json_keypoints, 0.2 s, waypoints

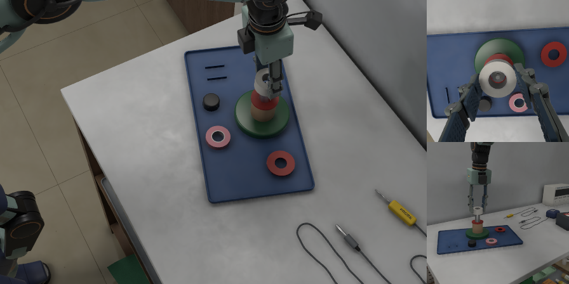R 699 0 148, 12 0 -99, 0 -100 0, 49. Camera 320 -605 1143, 20 44 -87, 93 -36 3
{"arm": {"points": [683.7, -0.4, 267.4, 698.6, 34.4, 148.4, 698.6, -34.9, 148.3]}}

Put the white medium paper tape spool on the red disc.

{"arm": {"points": [683.5, -0.3, 249.4, 698.5, 29.6, 130.4, 698.6, -30.1, 130.3]}}
